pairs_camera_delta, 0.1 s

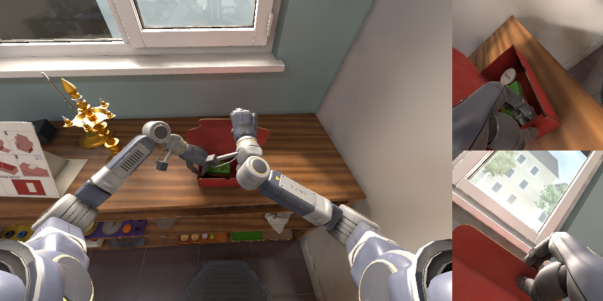R 33 -105 585, -7 -26 96, -5 -96 -26, 0, tips 15 37 124, 24 51 125, 7 50 123, -9 40 60, -21 40 54. L -106 86 665, -3 64 77, -100 0 -5, 3, tips 15 -36 124, 24 -54 126, 6 -55 125, -10 -41 58, -21 -40 53. Base. Head 0 50. Camera 632, 0 -64 -77

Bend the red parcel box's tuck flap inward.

R: position x=+0 y=+9 z=-1 rotation rx=+9.9 ry=-0.8 rz=+0.6 thumb thumb_x=+5 thumb_y=+36 thumb_z=-20 index index_x=-5 index_y=-18 index_z=-10 middle middle_x=-3 middle_y=-14 middle_z=-9 ring ring_x=+0 ring_y=+1 ring_z=-3 little little_x=+0 little_y=+1 little_z=-2 | L: position x=-1 y=+1 z=+0 rotation rx=+0.0 ry=-0.1 rz=+0.2 grip=-3 thumb thumb_x=+6 thumb_y=-39 thumb_z=-21 index index_x=-6 index_y=+22 index_z=-11 middle middle_x=-1 middle_y=+17 middle_z=-10 ring ring_x=+0 ring_y=+0 ring_z=-1 little little_x=+0 little_y=-1 little_z=-1 | base forward=+0 left=+0 turn_left=+0.0
